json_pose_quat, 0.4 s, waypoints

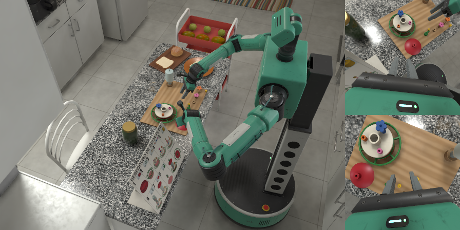R 588 -131 94, 37 18 -91, 46 -89 1, 40. L 510 182 200, 35 -45 -82, -79 -62 1, 22. Base. Camera 212 1365 1647, 19 -63 -75, -96 -27 -1
{"right": {"position": [0.588, -0.131, 0.094], "rotation": [0.045, -0.949, -0.232, -0.208], "gripper": 0.040}, "left": {"position": [0.510, 0.182, 0.200], "rotation": [0.133, 0.859, -0.417, 0.266], "gripper": 0.022}, "base": [0.000, 0.000, 0.000]}

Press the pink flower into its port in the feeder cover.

{"right": {"position": [0.504, -0.205, 0.074], "rotation": [0.061, -0.929, -0.306, -0.199]}, "left": {"position": [0.510, 0.181, 0.201]}}
